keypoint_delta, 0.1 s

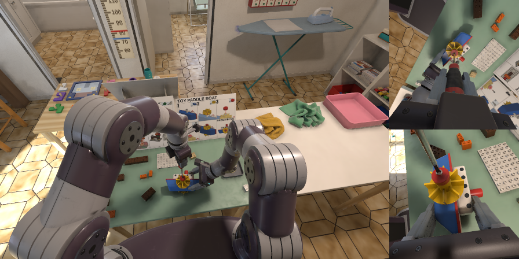R -13 830 369, -67 74 0, -1 -1 100, 69. L -54 625 362, 1 100 1, -53 0 84, 30. Base. Camera 900, 0 77 64, 100 0 0

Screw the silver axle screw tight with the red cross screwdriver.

R500500500500499510500500490 L501504499509501493490501505 B500500500
